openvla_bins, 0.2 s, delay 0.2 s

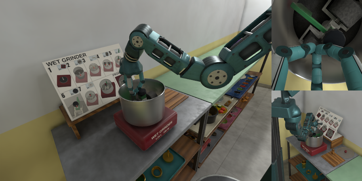R -7 4 586, 11 86 49, 73 26 -63, 1, tips 0 -11 151, 4 3 148, -9 5 151. Base. Camera 514, -12 -86 -49

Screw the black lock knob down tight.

127 128 127 127 127 128 7 128 125 129 130 129 129 126 130 129 128 128 128
